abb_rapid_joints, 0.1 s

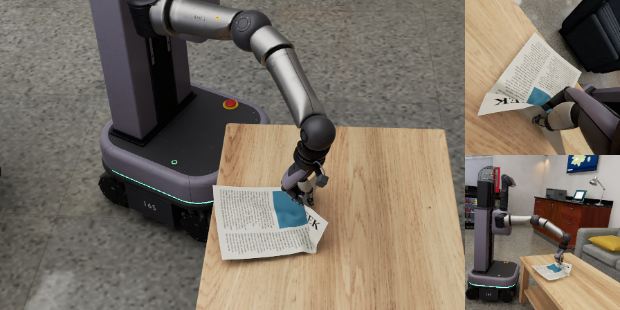R joints 101 -3 -52 49 -134 81 -55, 572 -322 493, 36 19 -91, -87 -30 -40, 0, tips 10 34 105, 14 44 106, 5 37 58, -9 35 51. Torso joints 365. Camera 1108 -1379 1699, -42 61 -67, 85 53 -5
MoveAbsJ [101.2,-3.1,-51.8,49.5,-134.0,81.1,-55.0], vmax, fine, tool0;
g_MoveTo 0.0;
Set_thumb [10.0,34.1,104.9];
Set_index [14.2,43.9,105.6];
Set_middle [5.3,36.8,57.8];
Set_ring [-8.5,34.8,50.9];
Set_torso [365.4];

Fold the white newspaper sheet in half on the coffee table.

MoveAbsJ [96.7,1.6,-51.9,39.5,-132.9,84.0,-47.5], vmax, fine, tool0;
g_MoveTo 0.1;
Set_thumb [13.2,39.9,103.4];
Set_index [15.1,38.4,103.5];
Set_middle [5.3,36.8,57.7];
Set_ring [-8.5,34.8,50.8];
